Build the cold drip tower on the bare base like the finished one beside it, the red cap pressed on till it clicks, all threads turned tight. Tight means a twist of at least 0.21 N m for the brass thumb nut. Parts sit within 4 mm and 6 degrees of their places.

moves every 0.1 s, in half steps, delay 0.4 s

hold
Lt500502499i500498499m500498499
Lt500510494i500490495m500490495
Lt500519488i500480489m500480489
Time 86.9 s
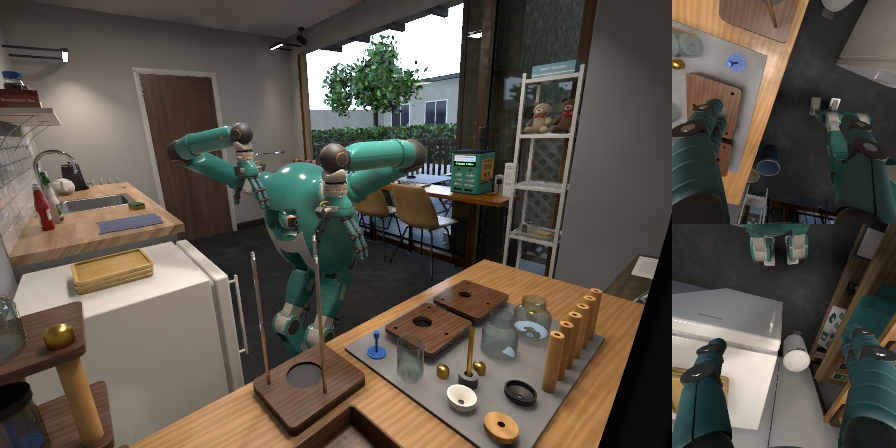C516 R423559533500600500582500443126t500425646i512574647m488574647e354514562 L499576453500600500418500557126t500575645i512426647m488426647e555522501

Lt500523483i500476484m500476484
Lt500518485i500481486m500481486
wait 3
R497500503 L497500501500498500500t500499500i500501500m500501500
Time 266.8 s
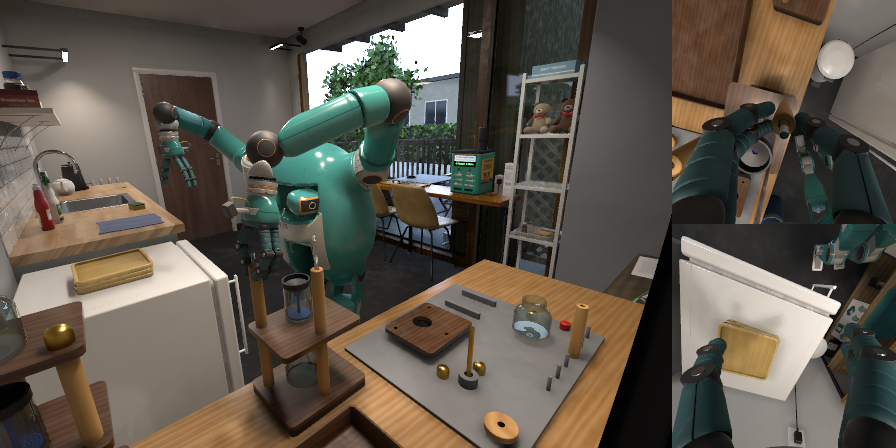C516 R357539539500600499589500454126t500425646i512574647m488574647e367496612 L458565399486597478421503561022t500521645i512482647m488481647e531487442

L500486500
L500464500e503482512
L500436500
L499410502
L509410495500496500500
L521418483500492500500
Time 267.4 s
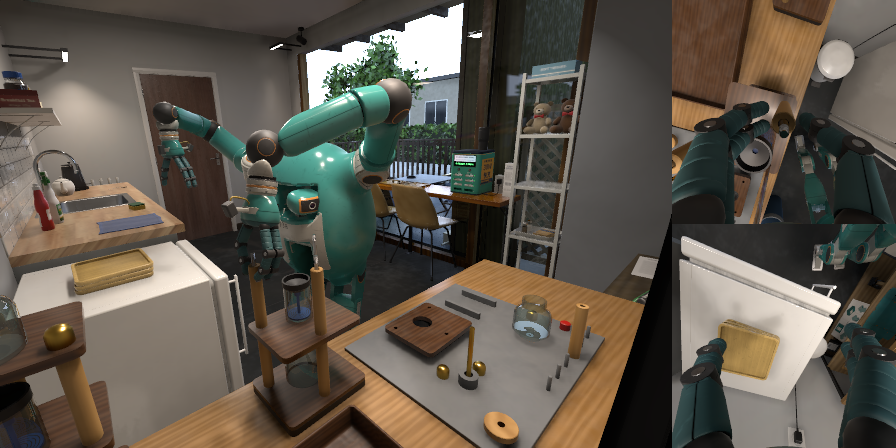C516 R357539539500600499589500454126t500425646i512574647m488574647e367496612 L458564399486597478421503561032t500525645i512476647m488476647e531486443

L542452467502490501500
L564496448502490501500e532510497
L575526438499492502500e535516492
L572532439499492502500e535520492
L560530451500492500500e527522490
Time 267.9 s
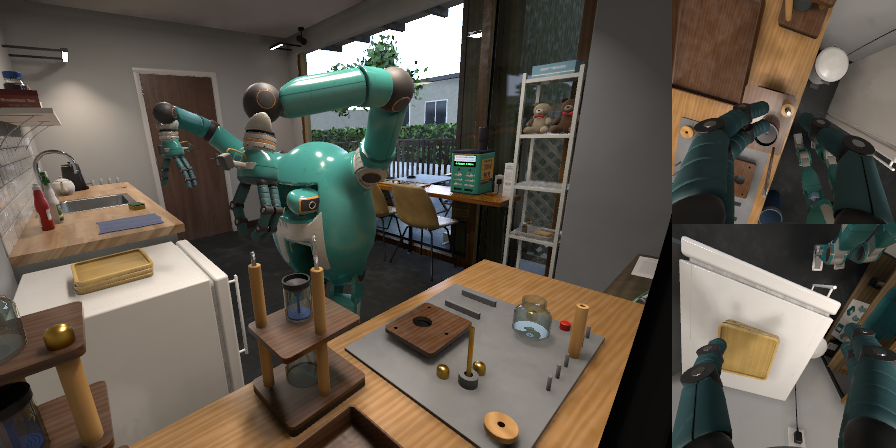C516 R357539539500600499589500454126t500425646i512574647m488574647e367496612 L460542397487596477419503559032t500525645i512476647m488476647e533480447

L541514464e520514496
L524510480498496499500e509510495
L510506493
L501502498500500500500
hold
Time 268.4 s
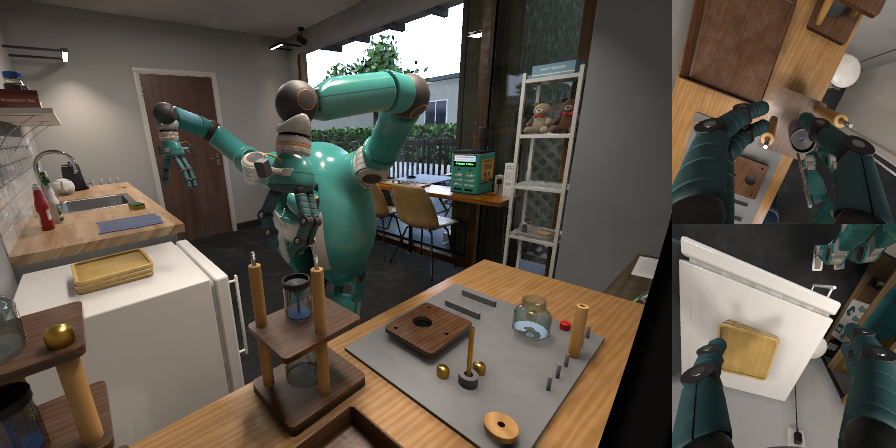C516 R357539539500600499589500454126t500425646i512574647m488574647e367496612 L478546382487596477414501552032t500525645i512476647m488476647e542485445

hold
B499502503
B495506512
B490512525
B485518538
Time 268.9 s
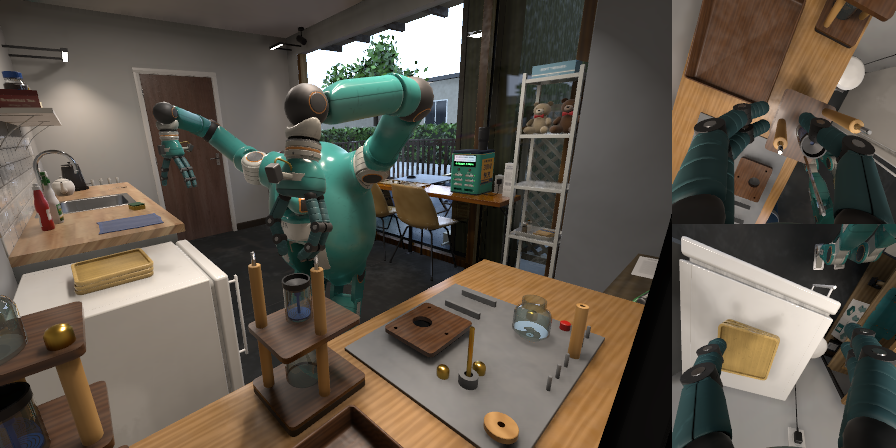C516 R357539539500600499589500454126t500425646i512574647m488574647e367496613 L481548380488596476414501551032t500525645i512476647m488476647e543486445

B480524550
B477528558
B474531564
B473532568
B472532569
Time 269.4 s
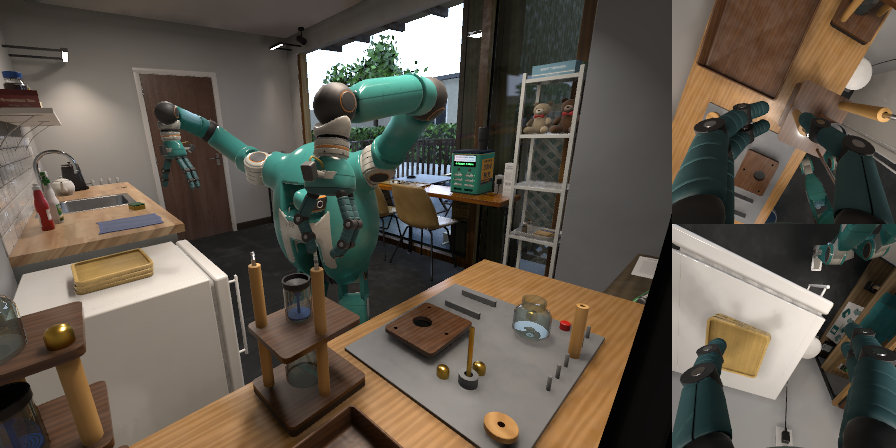C516 R364539532500600499592500460126t500425646i512574647m488574647e369496606 L499547381490596475410502545032t500525645i512476647m488476647e556486451

B473530565
B475528560
B479525554
B483521545
B488516533
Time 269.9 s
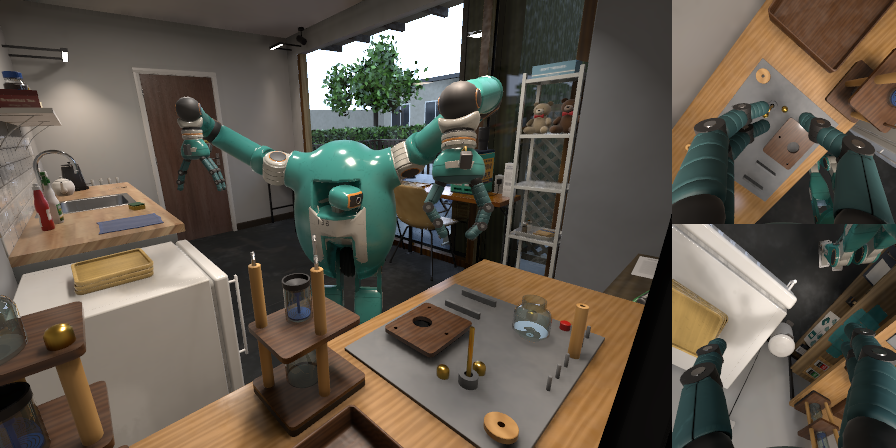C516 R393539510500600499599500484126t500425646i512574647m488574647e379496583 L560548397495596473402501521032t500525645i512476647m488476647e599486479

L496500498 B492510520
hold
hold
hold
hold
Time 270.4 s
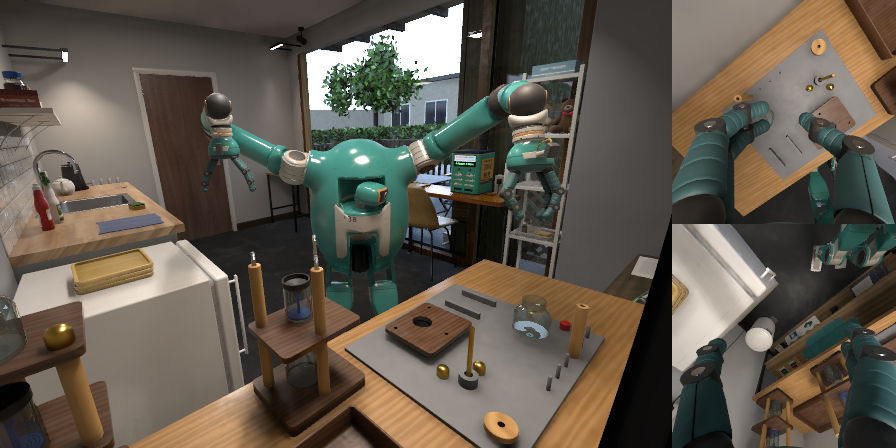C516 R418539499500600499600500503126t500425646i512574647m488574647e390496567 L604548420500596473400501502032t500525645i512476647m488476647e626486507

hold
hold
hold
hold
L512518497500498500500t500502500i500498500m500498500
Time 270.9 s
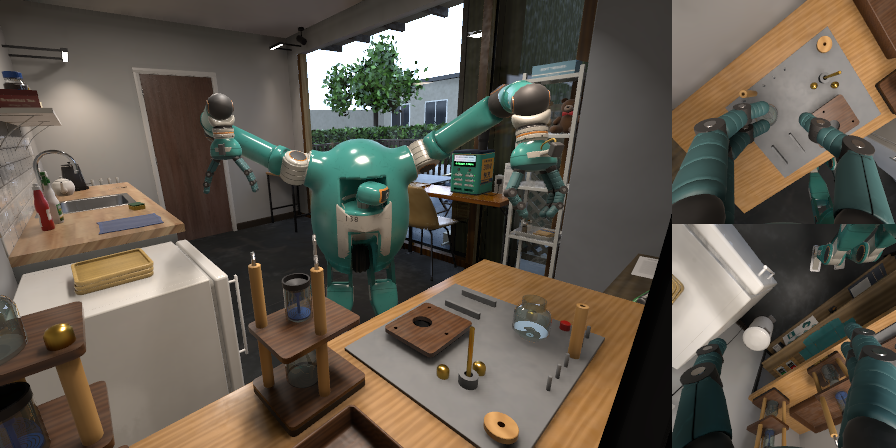C516 R419539498500600499600500504126t500425646i512574647m488574647e390496567 L605548421501596473400501501032t500525645i512476647m488476647e627486509

L529540496
L545560492500496500500m500498500
L553572489500494500500
L556580488499492502500
L558582489499492502500
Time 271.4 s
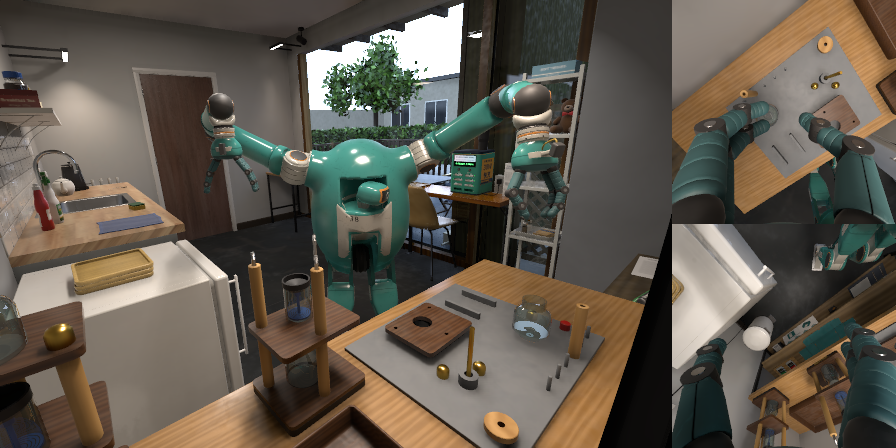C516 R419539498500600499600500504126t500425646i512574647m488574647e391496567 L607549421501596473400501501032t500526645i512475647m488476647e627487509

L560582490500494500500e511536490
L560582490498494499500
L553578489497494501500
L551568490499494502500
L538552493500496500500
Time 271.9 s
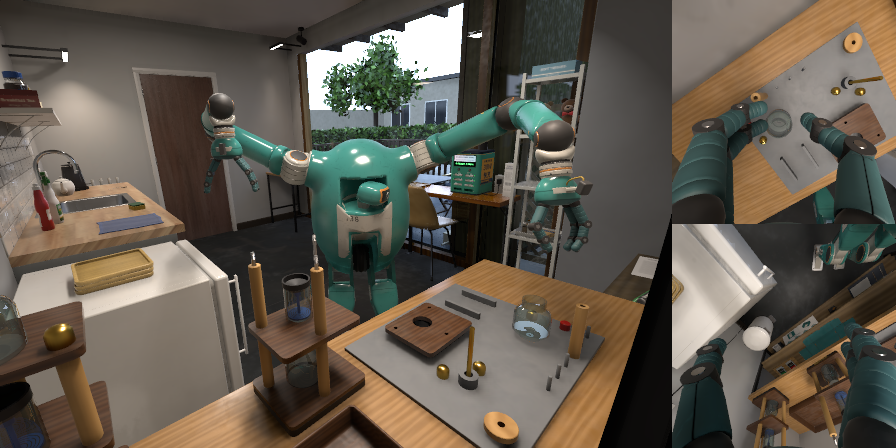C516 R419539498500600499600500504126t500425646i512574647m488574647e391496567 L621569419502596473400500495036t500527645i512474647m488474647e633496507

L524534496498496499500
L510516498
L502504501500500500500
L500500500
hold
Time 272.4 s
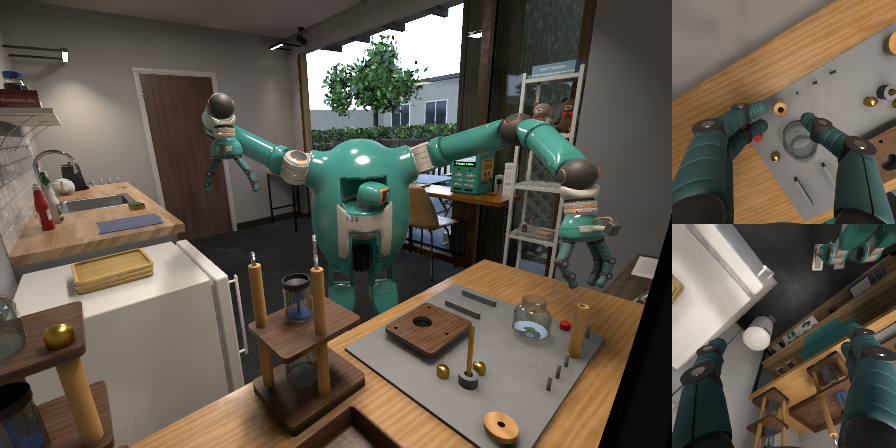C516 R419539498500600499600500504126t500425646i512574647m488574647e391496567 L635588417503596473401500490036t500527645i512474647m488474647e635507503

hold
hold
L496520500
L493540501
L495554502
L497554501
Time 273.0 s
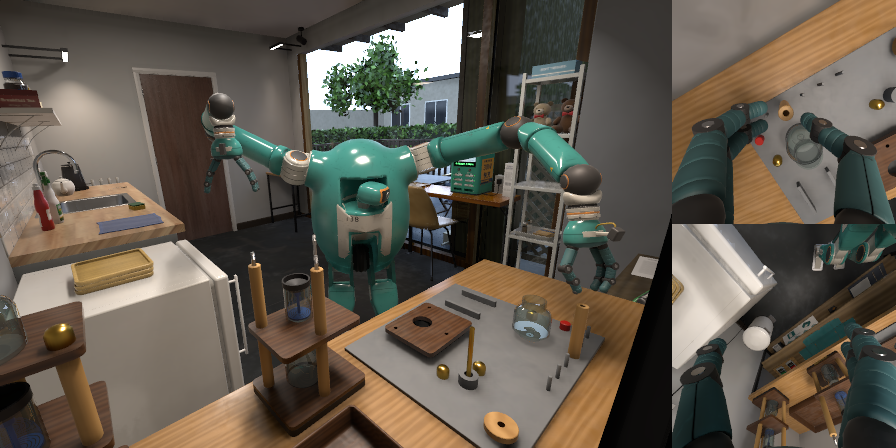C516 R419539498500600499600500504126t500425646i512574647m488574647e391496567 L637590416503596473401500489036t500527645i512474647m488474647e635509503

L500544500
L500532500
L500518500
L500504500
hold
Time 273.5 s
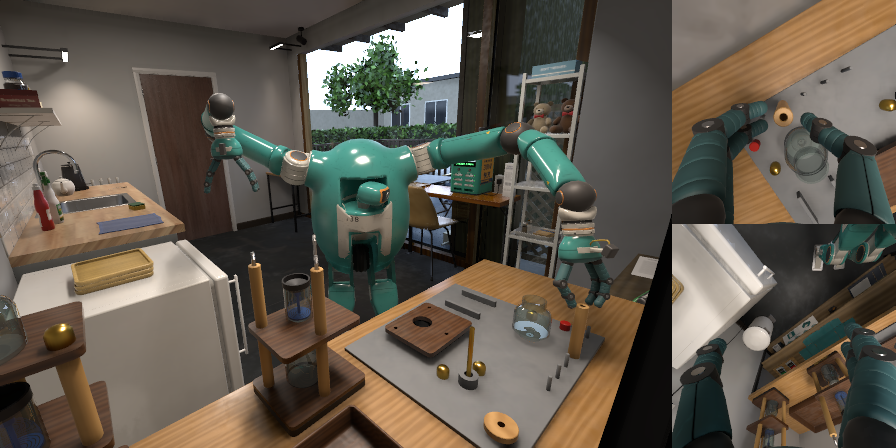C516 R419539498500600499600500504126t500425646i512574647m488574647e391496567 L635601417503596473401500489036t500527645i512474647m488474647e635514501

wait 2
Lt500495500i500506500m500506500
hold
Lt500495500i500506500m500506500
Lt500495500i500506500m500506500
Lt500495500i500506500m500506500
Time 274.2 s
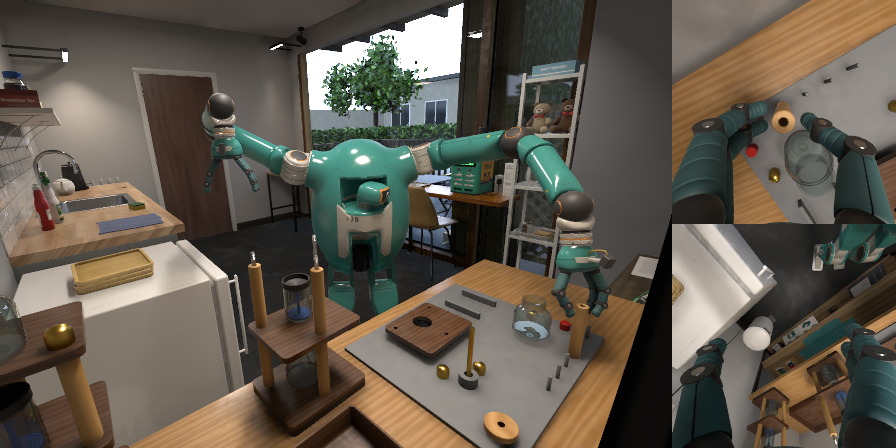C516 R419539498500600499600500504126t500425646i512574647m488574647e391496567 L635605417503596473401500489036t500527645i512474647m488474647e634516500

Lt500495500i500506500m500506500
Lt500495500i500506499m500506499
Lt500501500i500503499m500501499
Lt500497499i500503499m500503499
Lt500493497i500505498m500505498
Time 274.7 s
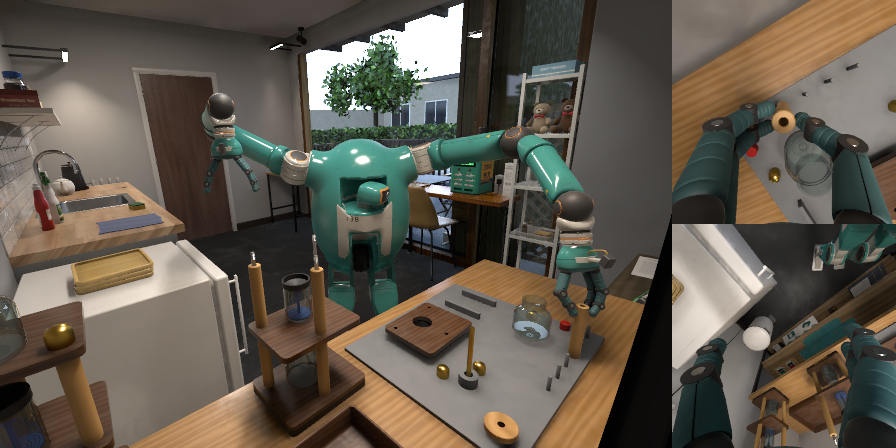C516 R419539498500600499600500504126t500425646i512574647m488574647e391496567 L635605417503596473401500489018t500519645i512483647m488483647e634516500

Lt500489496i500507498m500507498
Li500507497
L500488500i500508497m500507498
L500468500e498478504
L500450500
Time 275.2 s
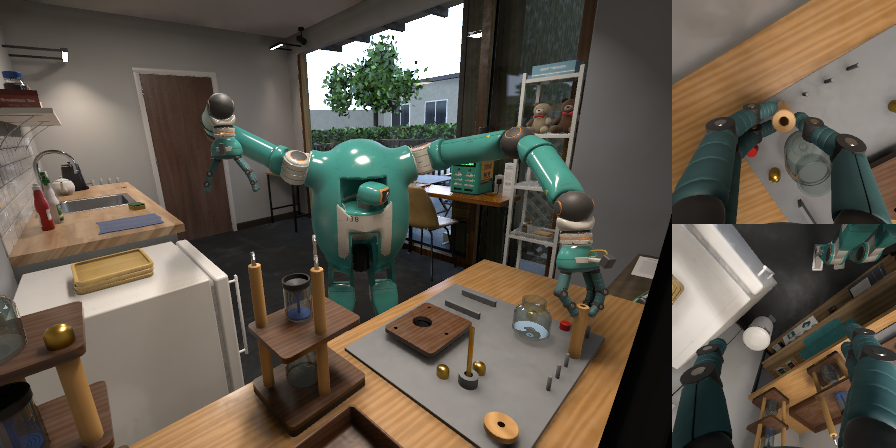C516 R419539498500600499600500504126t500425646i512574647m488574647e391496567 L635605417503596473401500489015t500518645i512485647m488486646e634516500

L497442501
L490436502
L477430507
L461426513
L446424517502500501500
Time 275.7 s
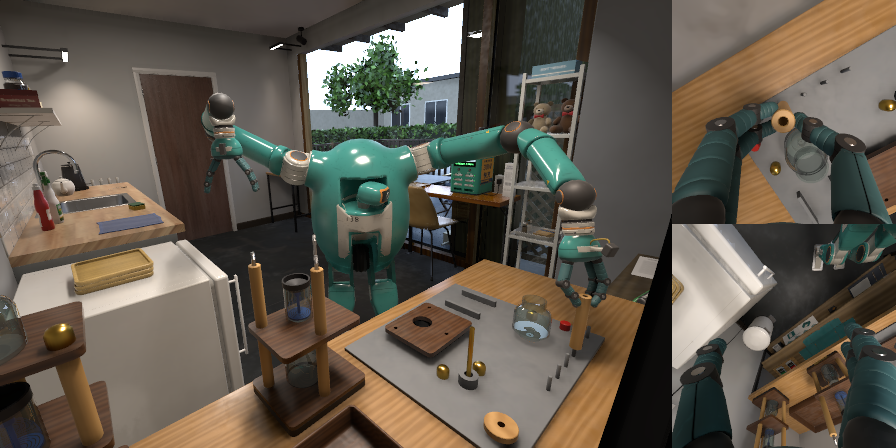C516 R419539498500600499600500504126t500425646i512574647m488574647e391496567 L636597417503596473401500489013t500517645i512486647m488487646e634512501

L436424519e485448513
L433426520
L432426519503500499500
L433428520504500500500
L434426518
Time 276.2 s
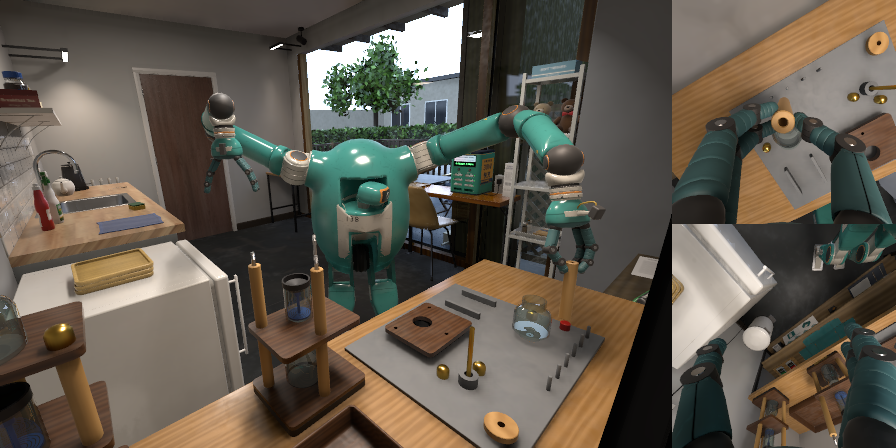C516 R419539498500600499600500504126t500425646i512574647m488574647e391496567 L625577420503596473401500489013t500517645i512486647m488487646e635501506

L433424520
L435426521502500501500
L435426521
L433426520504500502500e467462505
L432426519e459458503
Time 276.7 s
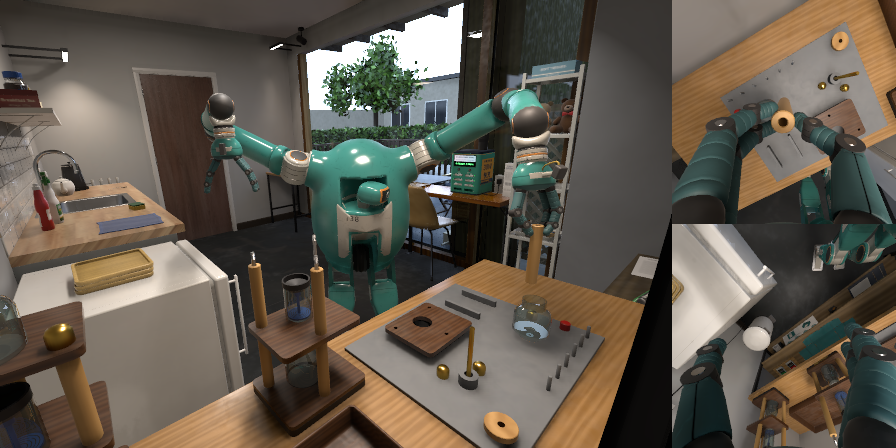C516 R419539498500600499600500504126t500425646i512574647m488574647e391496567 L607557425503597474401500489013t500517645i512486647m488487646e630489509

L433426517e462464502
L436426519502500501500
L438428520
L441432519502500501500
L449444514
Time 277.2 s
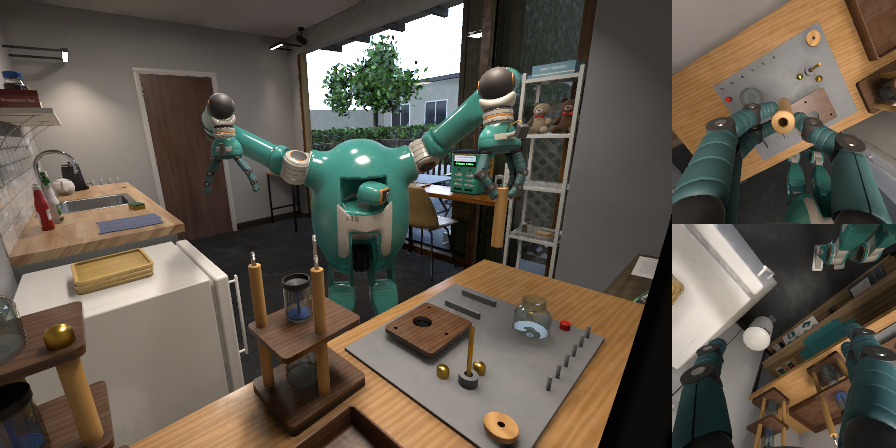C516 R419539498500600499600500504126t500425646i512574647m488574647e391496567 L589536430502597476401500489013t500517645i512486647m488487646e622478511

L465460510
L481480507
L493492501
hold
hold
